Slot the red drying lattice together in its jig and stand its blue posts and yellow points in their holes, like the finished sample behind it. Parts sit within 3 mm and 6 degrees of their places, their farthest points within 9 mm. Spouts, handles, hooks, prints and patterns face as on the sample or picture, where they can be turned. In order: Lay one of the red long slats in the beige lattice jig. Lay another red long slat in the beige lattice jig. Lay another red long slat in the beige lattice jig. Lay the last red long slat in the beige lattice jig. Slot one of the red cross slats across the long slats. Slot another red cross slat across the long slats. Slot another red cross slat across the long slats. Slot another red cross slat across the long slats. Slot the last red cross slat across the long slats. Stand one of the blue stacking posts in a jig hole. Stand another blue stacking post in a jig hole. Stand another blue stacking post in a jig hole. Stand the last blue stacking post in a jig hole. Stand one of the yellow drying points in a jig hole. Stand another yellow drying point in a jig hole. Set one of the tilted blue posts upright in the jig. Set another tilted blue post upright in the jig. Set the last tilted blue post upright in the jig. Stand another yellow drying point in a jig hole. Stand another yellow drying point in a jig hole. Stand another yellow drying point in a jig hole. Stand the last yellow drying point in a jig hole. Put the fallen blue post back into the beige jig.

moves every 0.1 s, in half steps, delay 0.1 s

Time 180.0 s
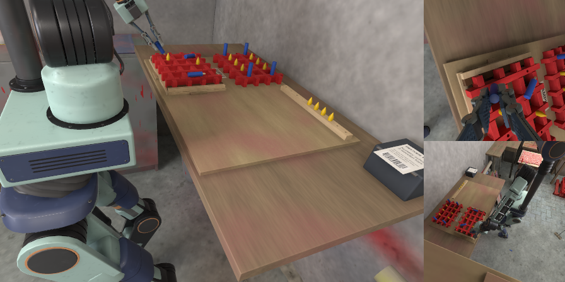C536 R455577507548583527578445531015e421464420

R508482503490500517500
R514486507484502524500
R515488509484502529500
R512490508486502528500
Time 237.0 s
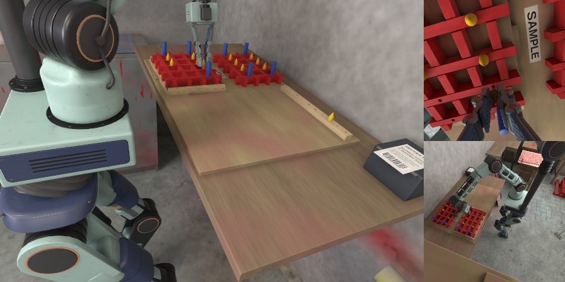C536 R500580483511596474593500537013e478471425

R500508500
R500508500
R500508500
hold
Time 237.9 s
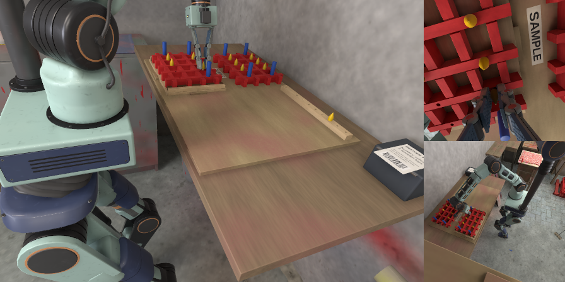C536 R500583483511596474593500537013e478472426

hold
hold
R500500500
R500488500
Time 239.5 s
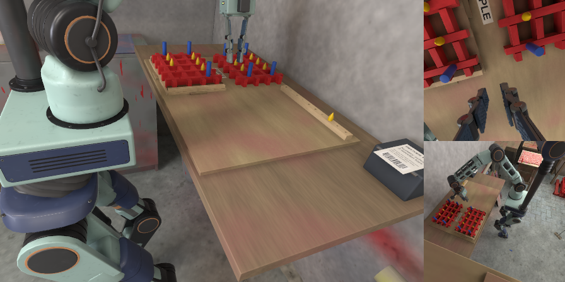C536 R528568466507598481593500537024e486462409

R584514448507500501500
R583514446505500502500
R584512448505500502500
R586512447507500501500
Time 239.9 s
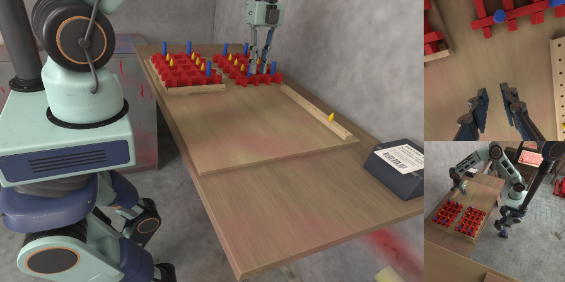C536 R547571454505599486593501537024e494464402

R586512447507500501500
R583514446505500502500
R585514445505500502500
R584514448507500501500
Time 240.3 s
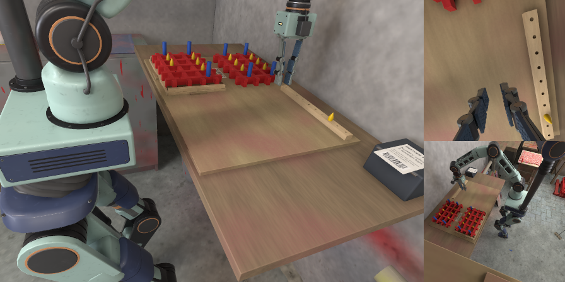C536 R566574443503600491593501537024e504468396

R584512448507500501500
R584512448507500501500
R584514448507500501500
R572512455
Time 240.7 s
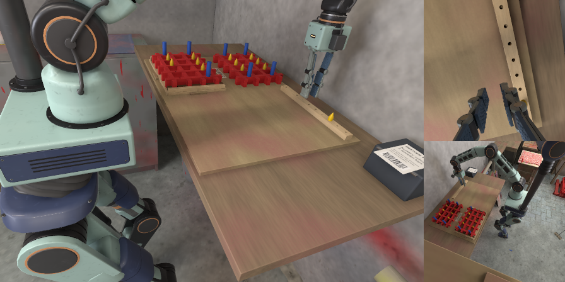C536 R584576431501600496593501537024e514476390

R560510463504500500500
R543506474
R529506481502500499500
R512504493
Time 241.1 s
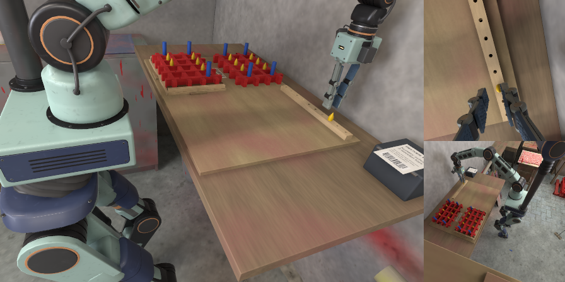C536 R598579423500600500593501537024e522485386

R504504498500500500500
R501504502
hold
hold
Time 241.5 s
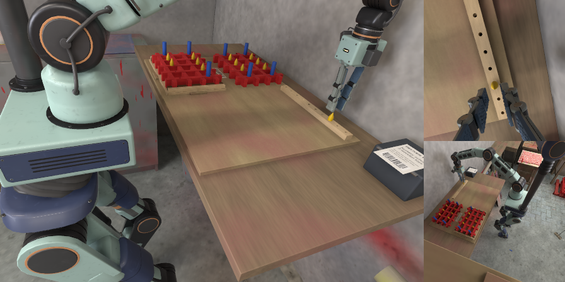C536 R600580422499600500593501537024e523487386

hold
R500510500
R500522500
R500532500
R500532500
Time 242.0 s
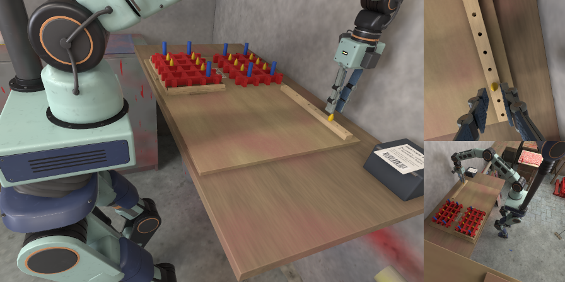C536 R600582422500600500593500537024e524488386

R500524500
R500514500
hold
hold
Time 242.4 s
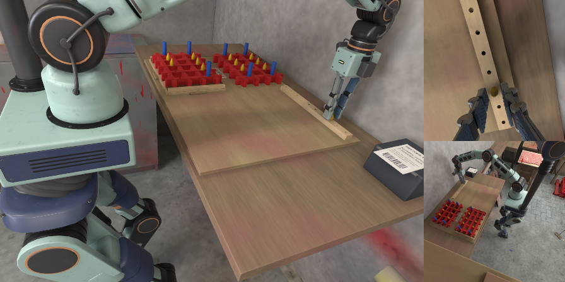C536 R600587422500600500593500537024e525490386

R500500500500500500476
hold
hold
hold
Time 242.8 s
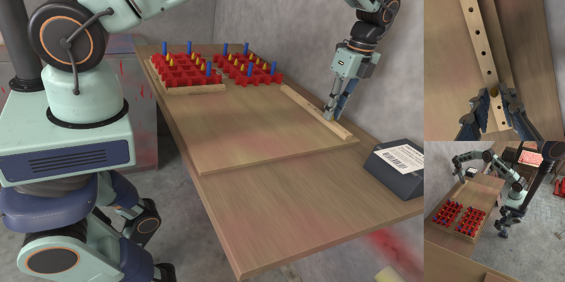C536 R600587422500600500593500537015e525490386

hold
hold
R500498500
R500486500
R498472501
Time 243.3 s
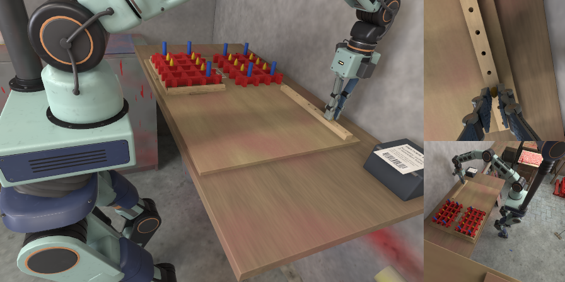C536 R600587422500600500593500537012e525490386

R495452502
R485438506
R456442519
R429458531500500500500
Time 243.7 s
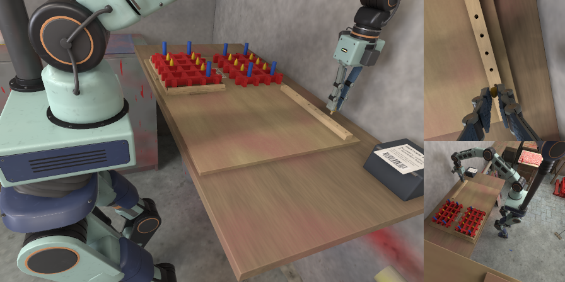C536 R598578423500600500593500537012e522485385

R409476537
R406488539
R404494540
R404496540
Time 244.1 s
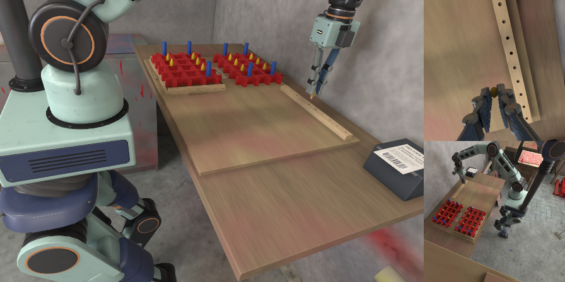C536 R580572430501600500593499537012e510471386

R404496540
R405496542
R405496542
R405496542
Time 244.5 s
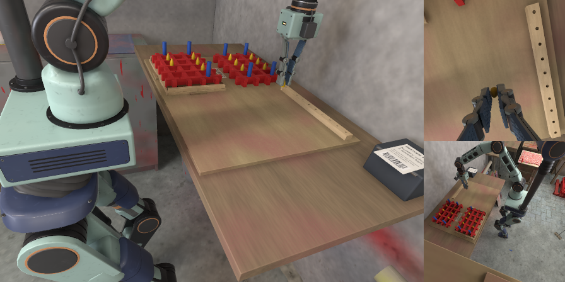C536 R559571439500600500593500537012e499461388

R406496539
R406496539
R404496540
R405496542
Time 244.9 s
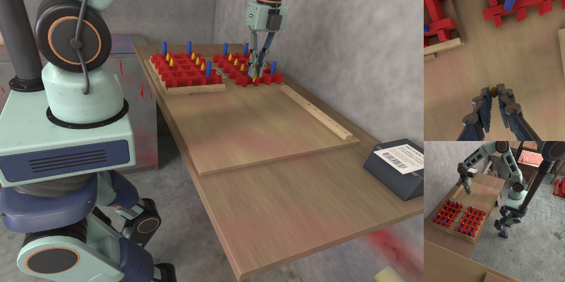C536 R538570447500600500593500537012e489456390

R407496541
R407496541
R404496540
R406496539
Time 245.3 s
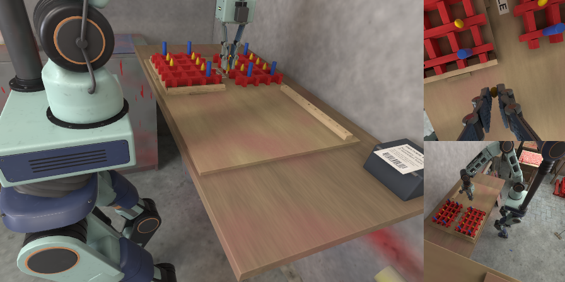C536 R517569456500600499593500537012e480452392

R404496540
R405496542502500499500
R405500542
R408504538
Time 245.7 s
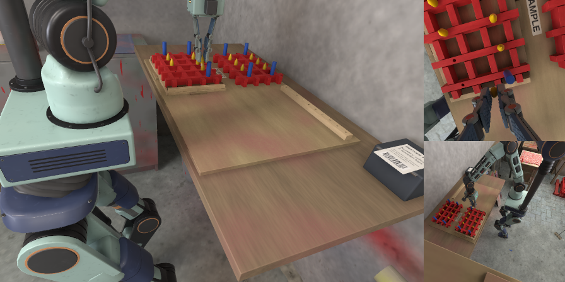C536 R497568465501600500593500537012e473450395

R423516534
R440526526
R463530516
R484526507
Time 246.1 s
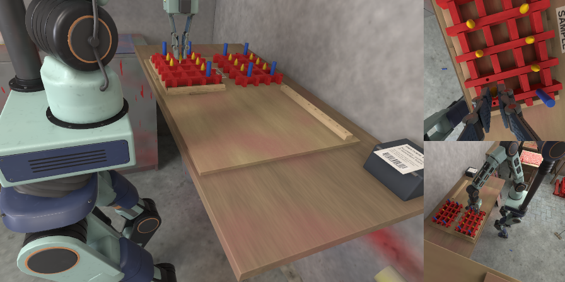C536 R479572472501600500593499537012e470451400

R495518502
R500510500
hold
hold
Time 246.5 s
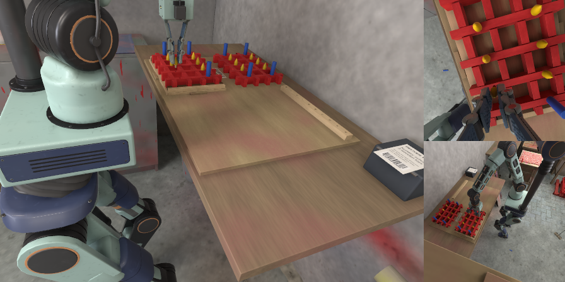C536 R477576473500600500593500537012e470453403

R500500500
hold
R500502500
R499508498
R498514496
R501514497
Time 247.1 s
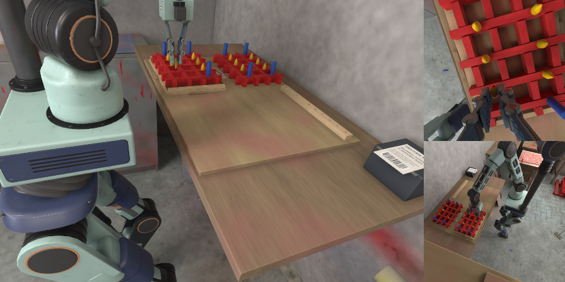C536 R477577472500600500593500537012e471453403

R502512499
R500510500
R500508500
R500508500
